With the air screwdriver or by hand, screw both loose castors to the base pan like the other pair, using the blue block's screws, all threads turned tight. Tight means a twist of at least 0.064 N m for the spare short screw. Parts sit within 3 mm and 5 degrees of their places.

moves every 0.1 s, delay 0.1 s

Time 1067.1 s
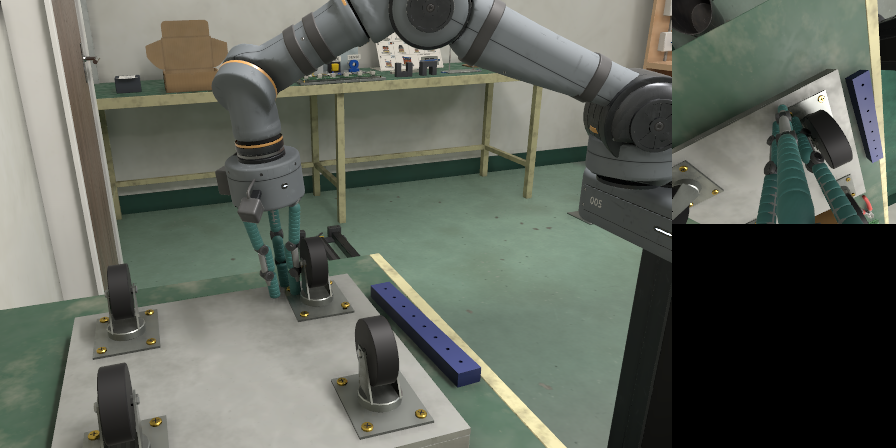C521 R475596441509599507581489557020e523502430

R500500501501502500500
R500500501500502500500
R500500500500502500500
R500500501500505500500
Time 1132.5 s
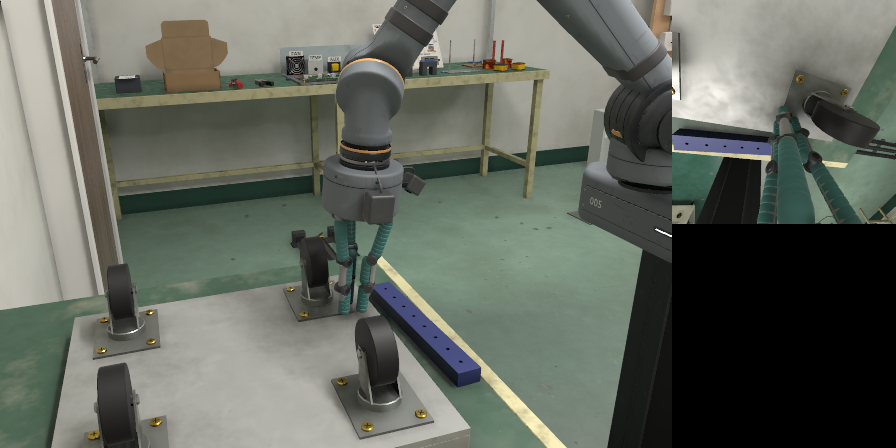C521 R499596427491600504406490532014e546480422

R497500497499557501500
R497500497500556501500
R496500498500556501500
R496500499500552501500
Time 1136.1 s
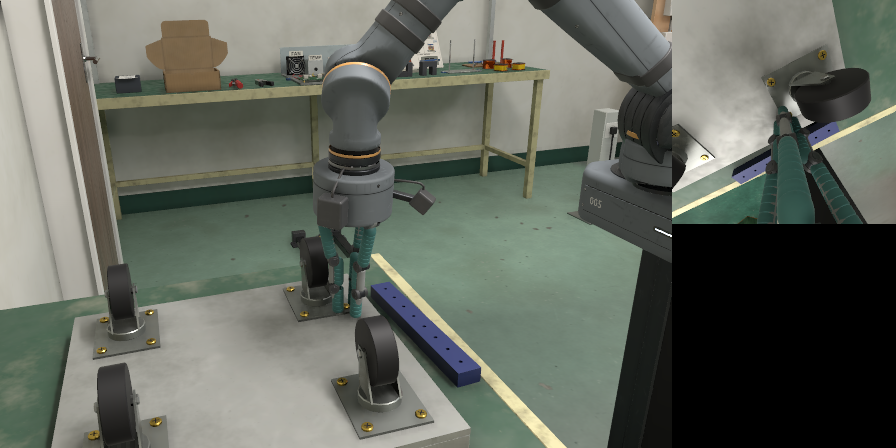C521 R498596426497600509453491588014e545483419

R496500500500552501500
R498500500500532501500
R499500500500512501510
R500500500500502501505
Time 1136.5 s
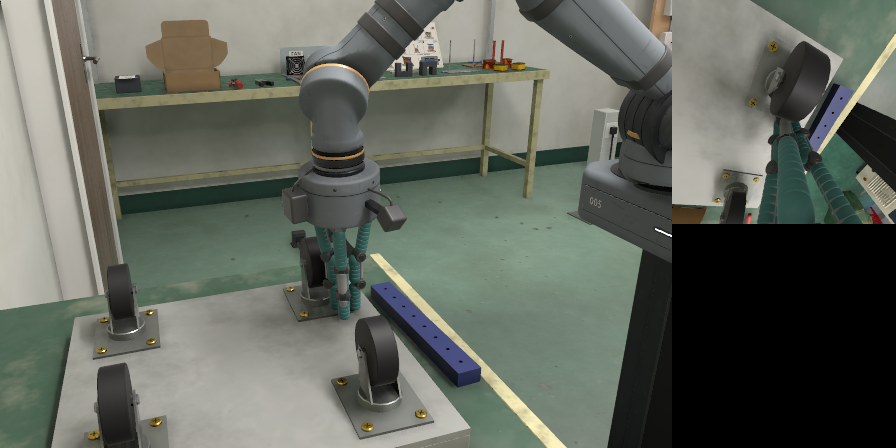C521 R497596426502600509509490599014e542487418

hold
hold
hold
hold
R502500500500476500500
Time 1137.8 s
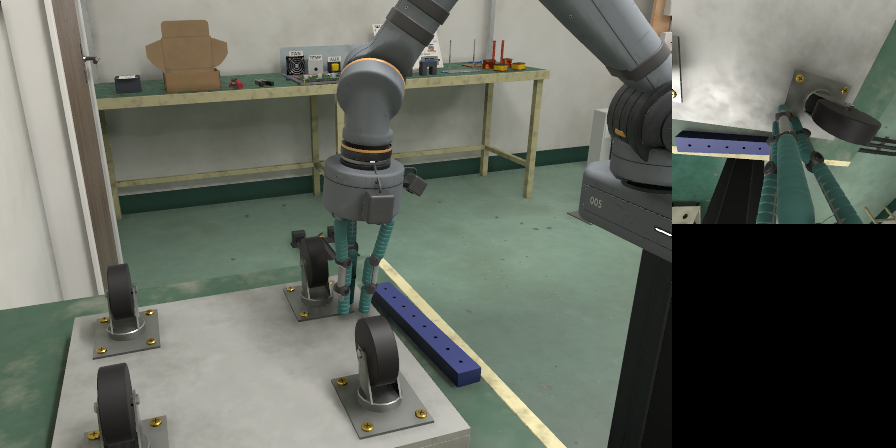C521 R499596428491600502402490515019e546480422

R499500504499447500500e495499513
R499500502500467500500
R500500500500489500480
R500500500500500500500
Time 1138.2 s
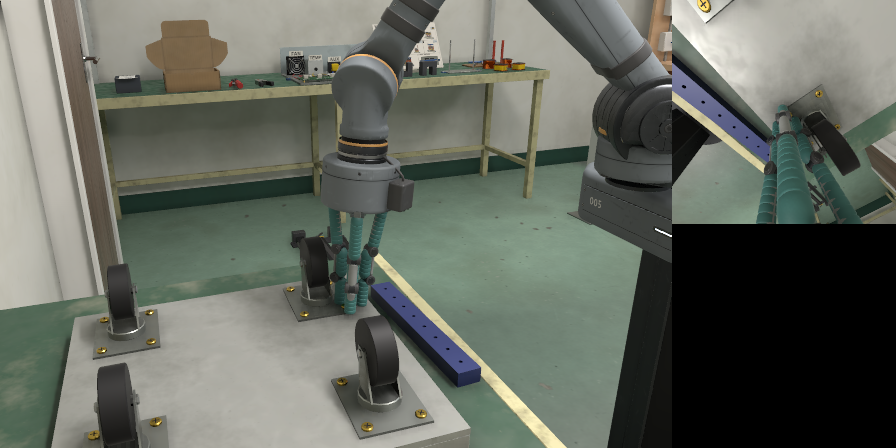C521 R499596429491600496411490455019e544479427

R500500500500502500500
R501500500500502500500
R501500500500506500500
R501500498500525499500
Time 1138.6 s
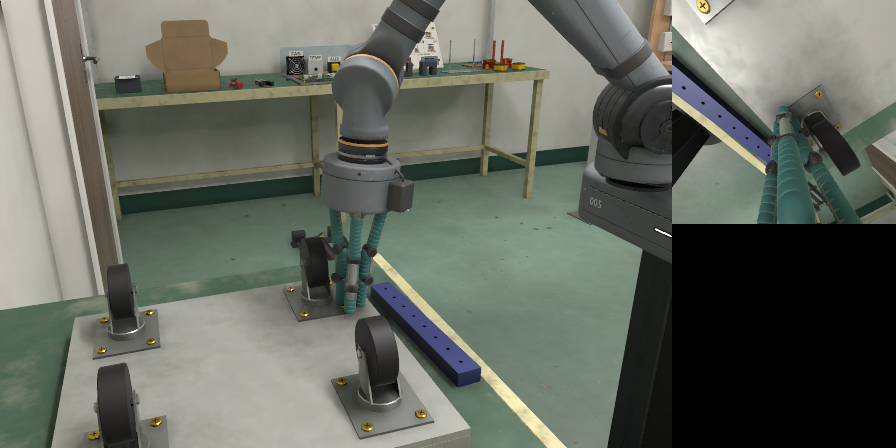C521 R499596429491599496410490458015e544479427

R502500497500545499500
R501500496500555500500
R500500496500556500500
R499500496499556500500
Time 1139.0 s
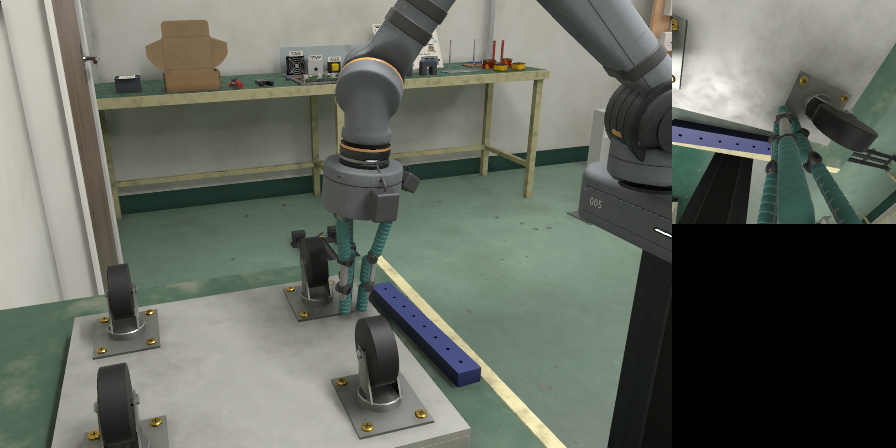C521 R499596428491600503403490523014e546479423

R499500496499556500500
R499500496500556500500
R499500496500556501500
R498500496499556501500
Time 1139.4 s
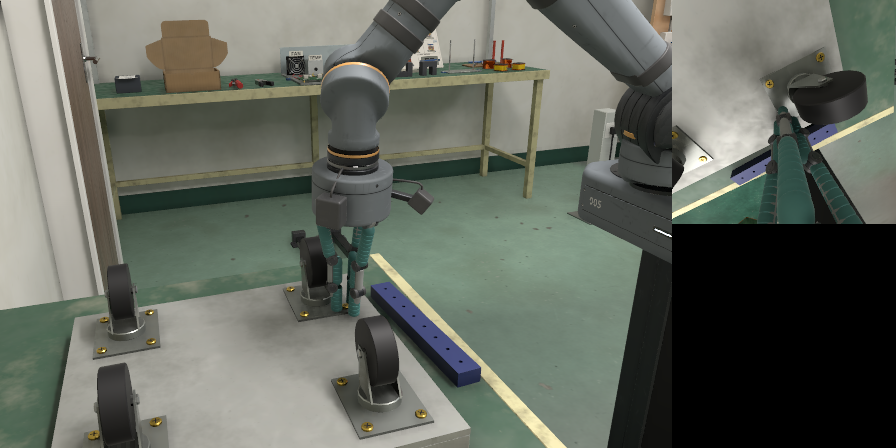C521 R498596427496599510452490587014e545483419

R497500497499553501500
R498500497499533501500
R499500497499512501510
R500500496500503500505
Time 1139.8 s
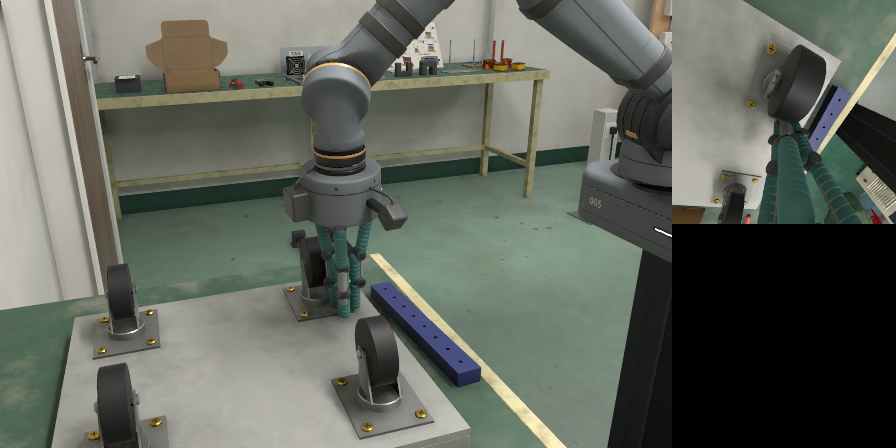C521 R497596427501600509510490599014e542486418

Re502502497
hold
hold
R499501499500499500500
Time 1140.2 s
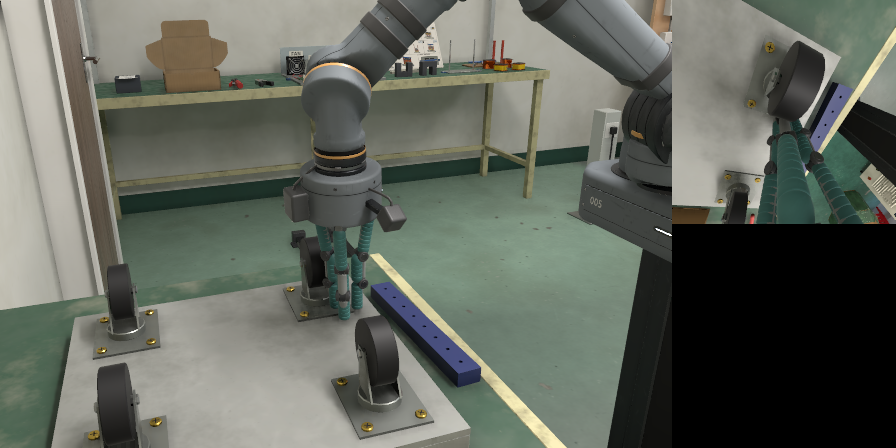C521 R497596426501600510512490599019e543487418

hold
hold
R502500500500476500500
R504500499500452500500
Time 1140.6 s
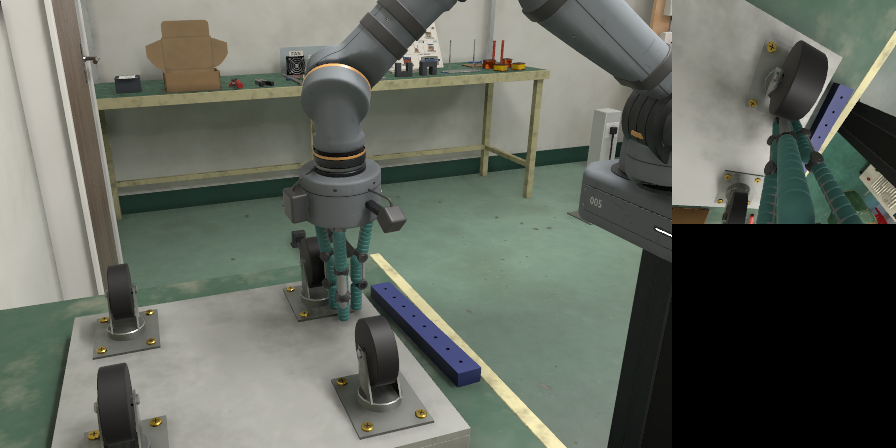C521 R497596426501600510507490599019e543487418

R505500500500444500500
R505500502500443500500
R503500503500443500500
R503500504500444499500e503493509
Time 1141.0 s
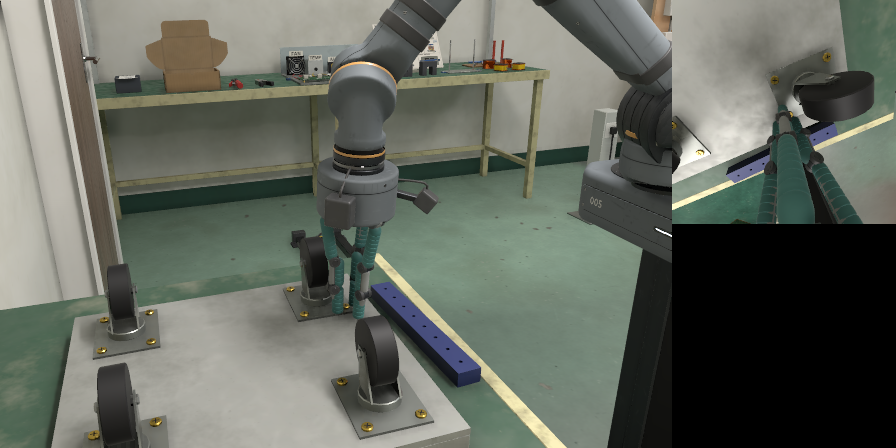C521 R499596426493600507430490571019e546482419

R502500505500444499500e500495511
R501500505500443500500e497495513
R499500505499443500500e494496515
R498500505500447499500
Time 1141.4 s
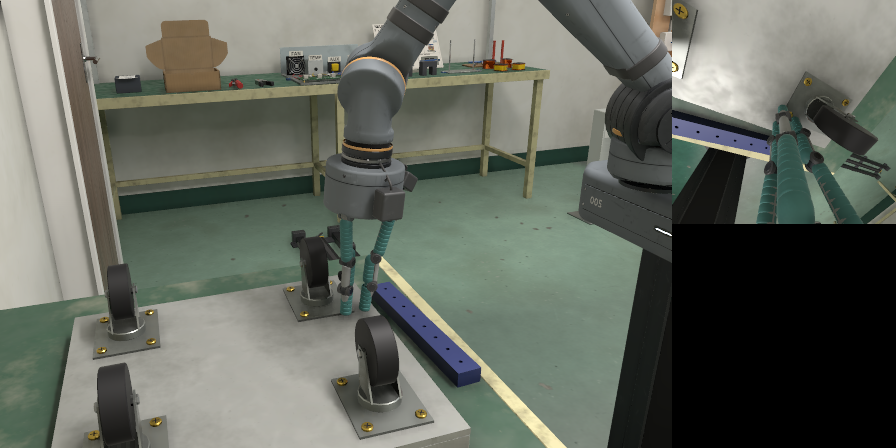C521 R499596428490599500401490493019e546479424

R499500502500467500500
R500500500500489500481
R500500499500499500500
R500500500500502500500
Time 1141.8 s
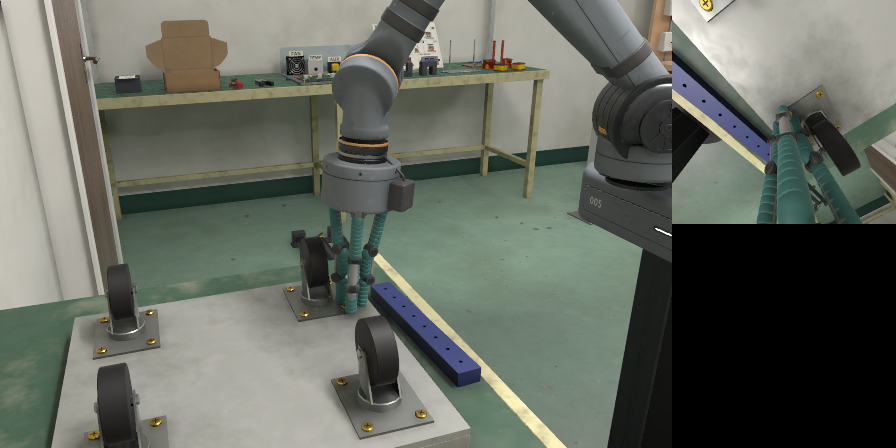C521 R499596429491600496411490455018e544478427

R500500499500503500500
R500500499500506500500
R501500498500525500500
R501500496500545500500
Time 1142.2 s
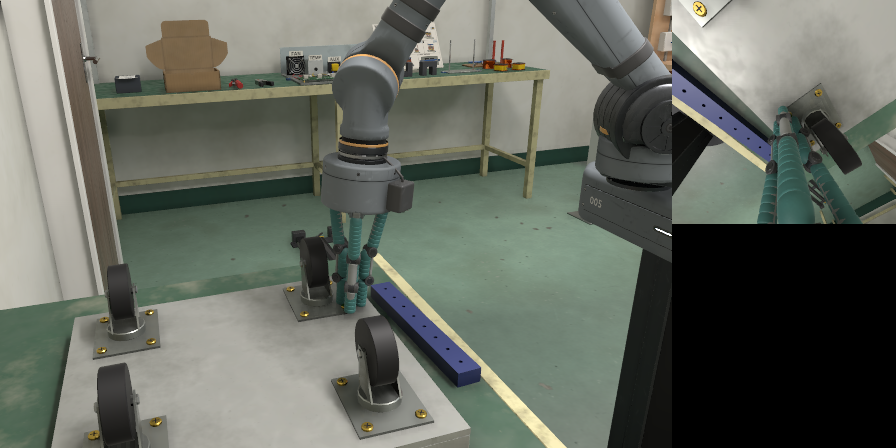C521 R499596429491600497407490464014e544479427

R500500495500554500500
R500500495499556500500
R499500496499556500500
R498500496499556501500
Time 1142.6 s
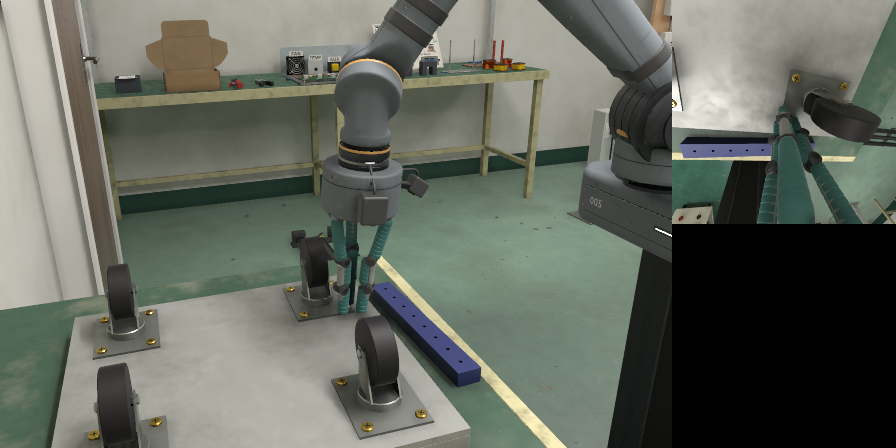C521 R499596427492600505410490542014e546480422

R497500497499556501500
R496500497499556501500
R496500498499556501500
R496500499500552501500e495513497
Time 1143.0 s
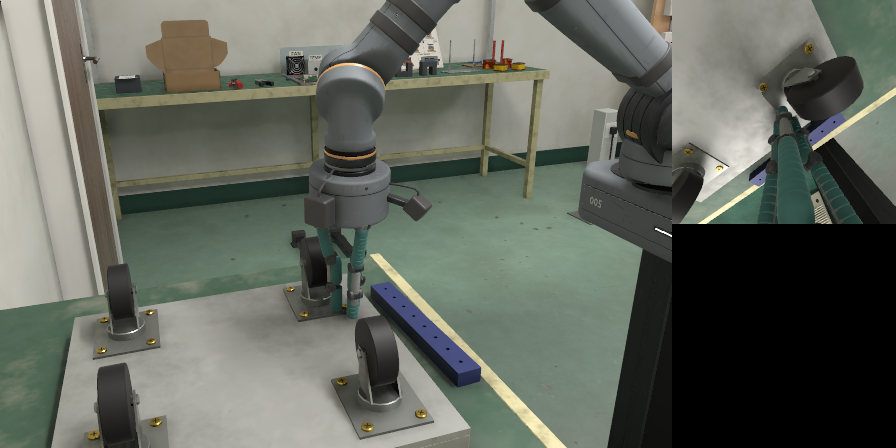C521 R497596426498600510472490595014e544484418

R497500499500533501500
hold
hold
hold
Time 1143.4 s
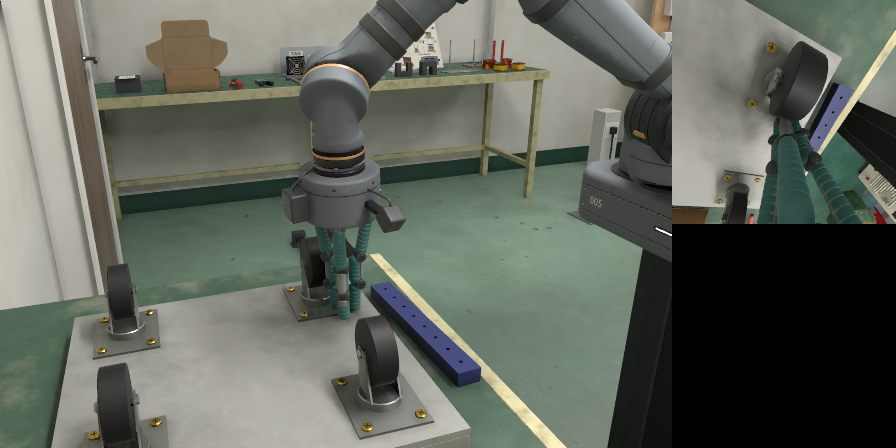C521 R497596426502600510511490599014e543487418

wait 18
R501500499500484500510
R503500499500467500505
R504500500499457500500
R504500501499453500500
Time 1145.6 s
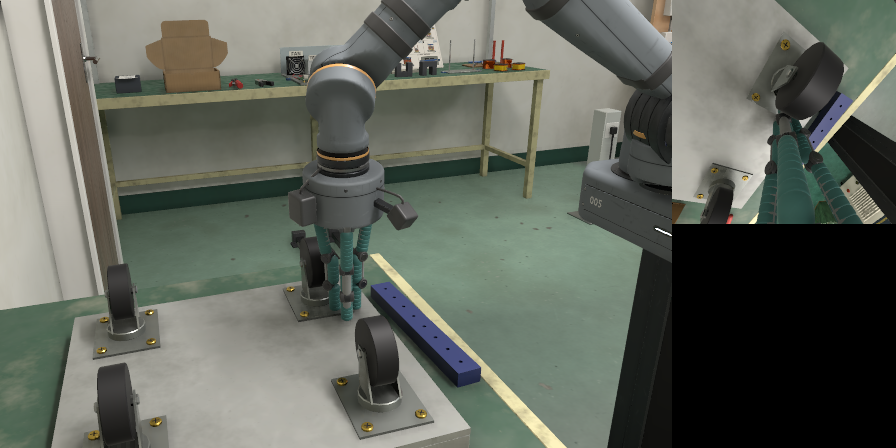C521 R497596425499599510487490599019e544486417

R504500503500452500500
R504500503500451500500
R502500503500451500500
R501500504500451500500
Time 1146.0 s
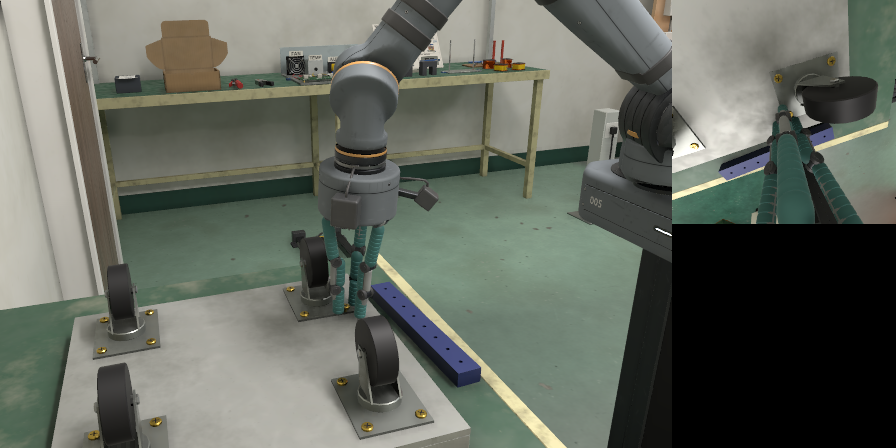C521 R499596426492600506425490565019e547481420

R501500505500451499500
R500500504500451499500
R499500504499451500500e496500512
R499500504499455500500e496500511
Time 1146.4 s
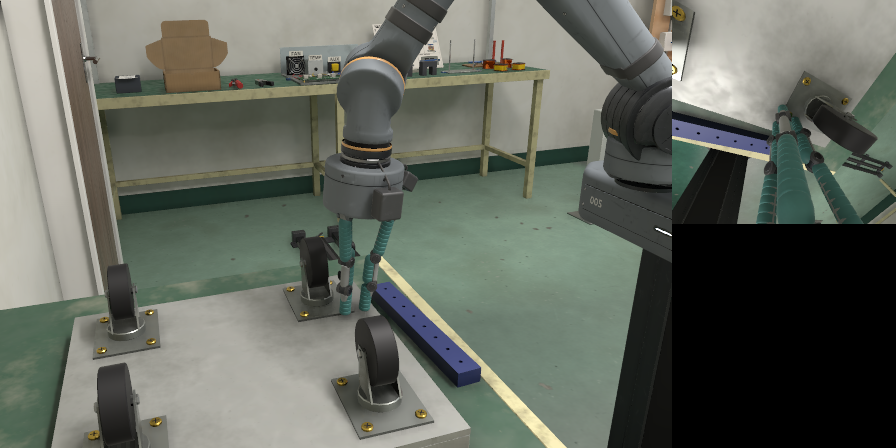C521 R499596428490600501401490506019e545479424

R500500502500472500500
R499500500500491500480
hold
R500500500500502500500
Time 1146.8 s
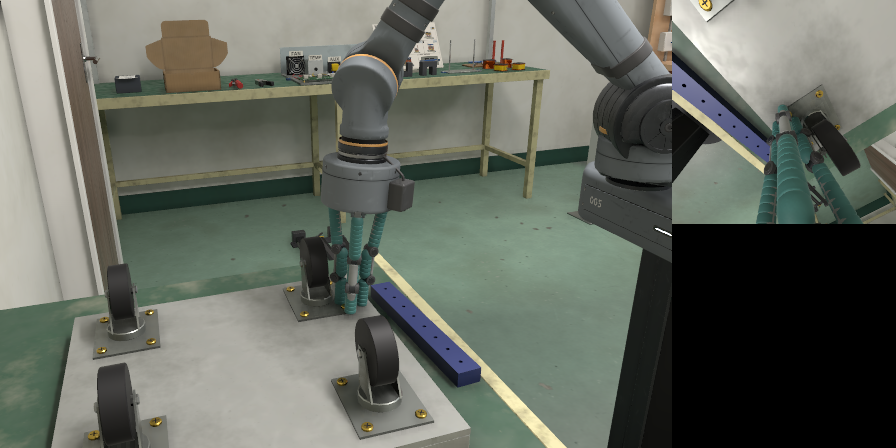C521 R499596429491600496411490455019e544479427

R501500500
R501500500500506500500
R501500498500525500500
R501500496500545499500
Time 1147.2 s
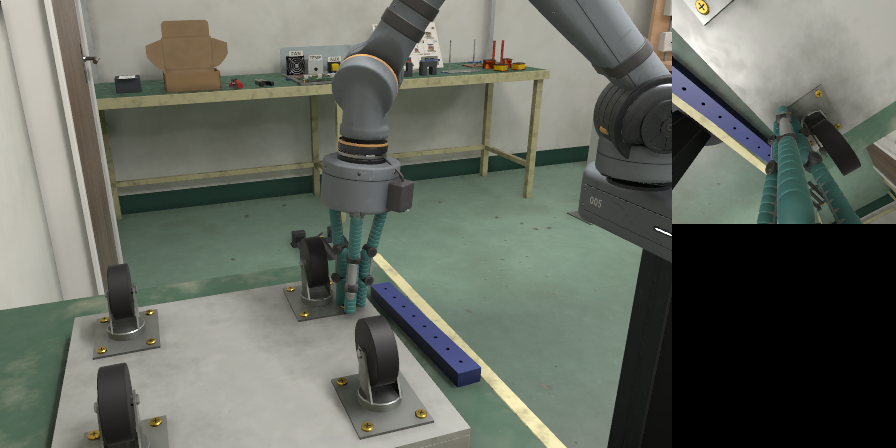C521 R499596429491599496409490460015e544479427

R501500496500554499500
R500500495500556500500
R499500496499556500500
R498500496499556501500
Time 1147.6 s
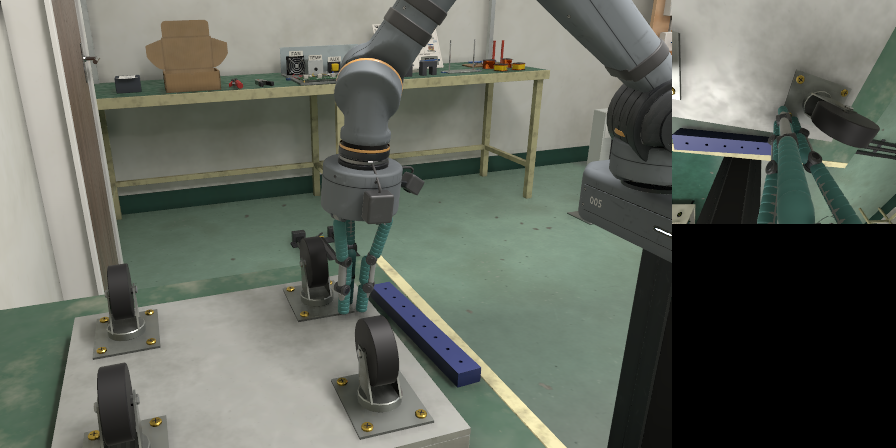C521 R499596427491600504406490532014e546480422

R497500497499557501500
R497500497500557501500
R496500498500556501500
R496500499500551501500e495513497
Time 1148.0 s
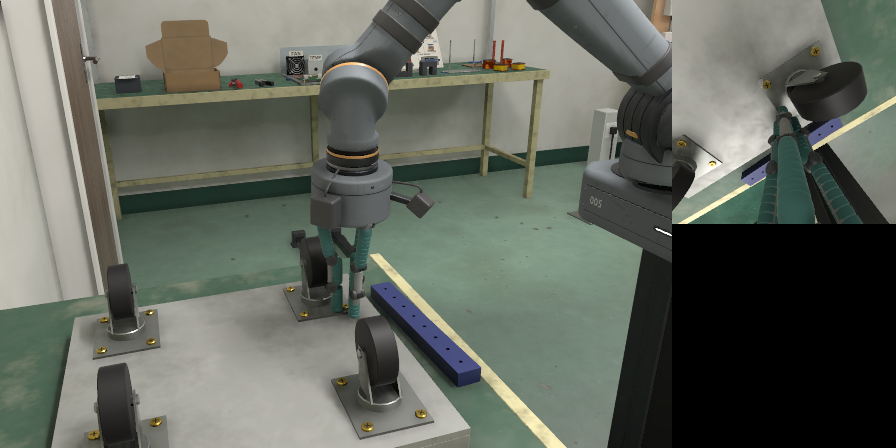C521 R498596426497600510463490592015e544484418

R498500500499532501500e498508500
R499500500499511501510
R500500500500502501505
hold
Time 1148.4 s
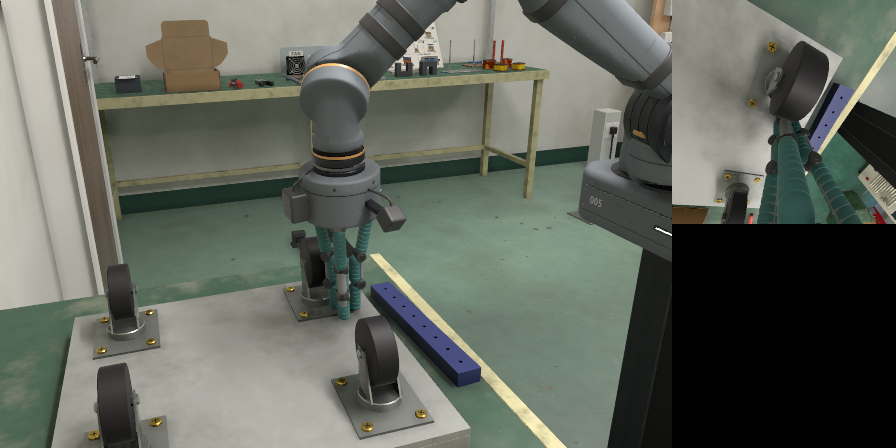C521 R497596426502600509511491599017e542487418

hold
hold
hold
R502500499500477500500
R504500499500455500500
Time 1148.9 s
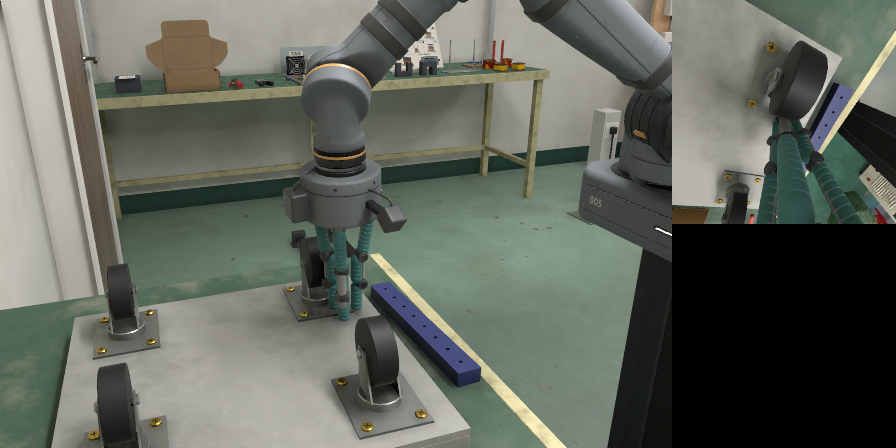C521 R497596426501600510511490599019e543487417

R505500500500447500500
R504500502500446500500
R503500503500446499500
R502500504500447499500
